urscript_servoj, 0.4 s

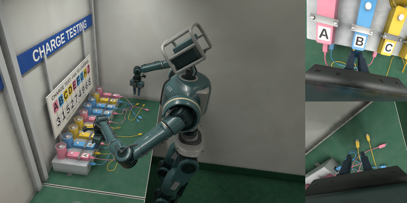R joints 44 80 -62 91 82 -73 119, 391 -505 112, 0 -1 -100, -95 33 0, 28. L joints 55 34 -69 93 54 -82 55, 507 139 99, 21 -6 -98, 1 -100 7, 11. Torso joints 478. Base. Camera 111 1105 1068, 8 -84 -53, -99 -13 6
servoj([0.7707, 1.3984, -1.0758, 1.5796, 1.4323, -1.2796, 2.0732]) # right
rq_move(189) # right
servoj([0.9561, 0.5866, -1.2021, 1.6302, 0.9402, -1.4231, 0.9622]) # left
rq_move(229) # left
set_torso([0.478])
set_base([0.000, 0.000, 0.0000])

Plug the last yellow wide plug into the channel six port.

servoj([0.7193, 1.3980, -1.0932, 1.5659, 1.4294, -1.2078, 2.2264]) # right
servoj([0.9561, 0.5878, -1.2021, 1.6322, 0.9384, -1.4254, 0.9648]) # left
rq_move(255) # left
set_base([0.000, 0.000, 0.0001])
